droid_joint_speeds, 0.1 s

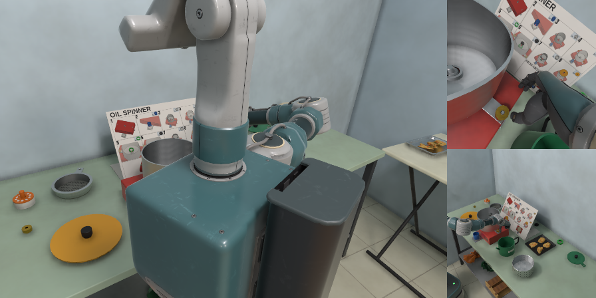R joints 93 87 -113 83 106 -34 -5, 502 -515 890, 1 17 -99, 100 -8 -1, 60, tips 14 9 124, 24 84 126, 6 85 125, -10 40 66, -21 39 60. Torso joints 695. Base. Camera -165 295 1488, 51 -73 -46, -80 -59 6

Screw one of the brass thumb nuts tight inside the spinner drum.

[0.01, 0.18, 0.02, 0.38, -0.38, 0.03, 0.37, 0.37, 0.000, 0.000, 0.000, 0.000, 0.000, 0.000, 0.000, 0.000, 0.000, 0.000, 0.000, 0.000, 0.000, 0.000, 0.000, 0.000, 0.000, 0.000, 0.00]
